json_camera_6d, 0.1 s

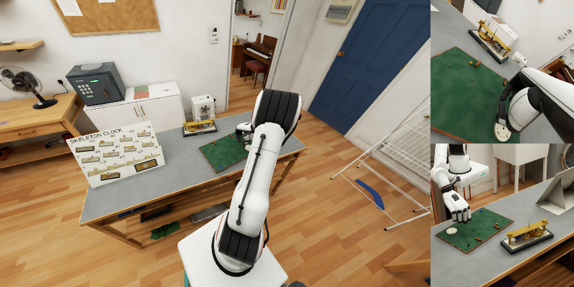R 182 -9 1012, 0 70 71, -47 -63 62, 0, tips 24 53 155, 26 79 157, 9 62 106, -14 57 94, -30 55 85. Camera 783, 0 -70 -72
{"arm": {"position": [0.182, -0.009, 1.012], "rotation": [-0.883, 0.336, -0.327, -0.469, -0.628, 0.621], "gripper": 0.000, "thumb": [0.024, 0.053, 0.155], "index": [0.026, 0.079, 0.157], "middle": [0.009, 0.062, 0.106], "ring": [-0.014, 0.057, 0.094], "little": [-0.030, 0.055, 0.085]}}

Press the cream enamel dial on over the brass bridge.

{"arm": {"position": [0.197, -0.013, 1.006], "rotation": [-0.868, 0.355, -0.346, -0.496, -0.617, 0.611], "gripper": 0.019, "thumb": [0.024, 0.036, 0.156], "index": [0.024, 0.097, 0.156], "middle": [0.008, 0.062, 0.106], "ring": [-0.015, 0.057, 0.094], "little": [-0.030, 0.056, 0.084]}}
